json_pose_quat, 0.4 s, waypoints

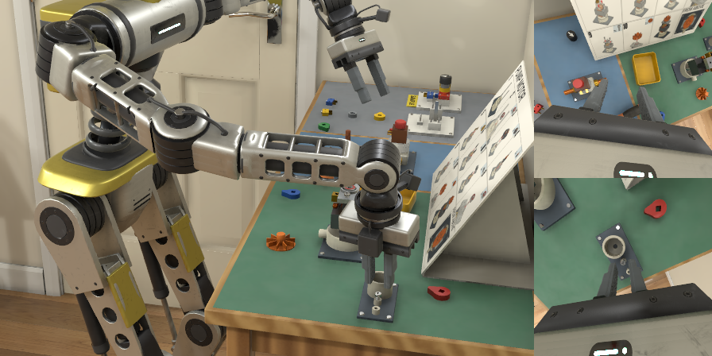R 610 -208 57, 1 20 -98, 100 -3 0, 21. L 430 257 186, 52 -16 -84, -29 -96 0, 52. Base. Camera 944 -1324 753, -39 82 -42, 90 43 1
{"right": {"position": [0.610, -0.208, 0.057], "rotation": [0.071, -0.715, -0.691, -0.074], "gripper": 0.021}, "left": {"position": [0.430, 0.257, 0.186], "rotation": [0.043, 0.948, -0.143, 0.281], "gripper": 0.052}, "base": [0.000, 0.000, 0.000]}

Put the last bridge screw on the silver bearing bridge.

{"right": {"position": [0.609, -0.208, 0.033]}}
